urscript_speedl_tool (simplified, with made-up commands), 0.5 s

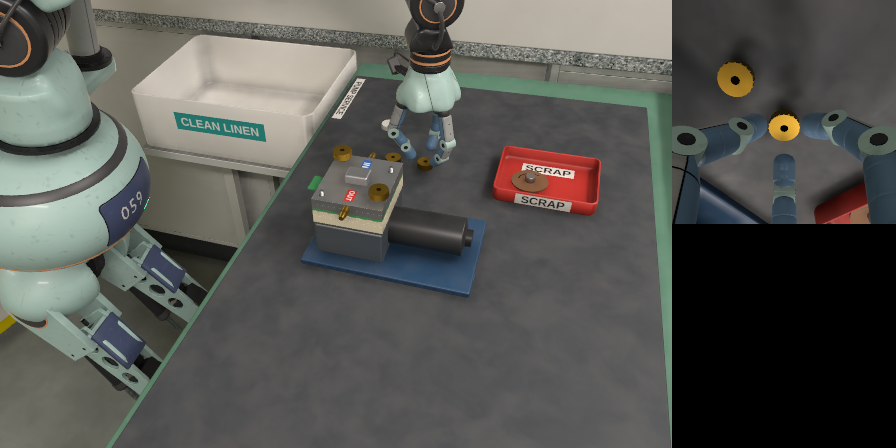R 114 555 810, 0 100 0, 100 0 1, 31, tips 0 -23 147, 20 11 147, -20 12 147. Base. Camera 603, -4 66 75, 100 6 0

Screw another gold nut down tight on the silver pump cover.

speedl(in_tool([-0.001, -0.001, 0.034, 0.00, 0.00, -0.01]), a=5)
rq_move(200)
set_thumb([0.000, 0.000, 0.000])
set_index([0.000, 0.000, 0.000])
set_middle([0.000, 0.000, 0.000])
set_base([0.000, 0.000, 0.000])
